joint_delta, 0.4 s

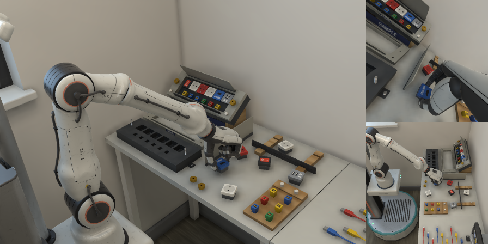R joints 11 -3 131 12 18 -25, 558 -60 47, 0 0 -100, 100 -8 0, 21, tips 22 37 177, 21 97 178, 9 62 96, -14 57 85, -30 57 77. Torso joints 385. Base. Camera -303 -835 929, 57 64 -52, 71 -70 -8

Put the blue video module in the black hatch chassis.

R543407547669627133485t501523494i503477494m500501495r499501496l500502496
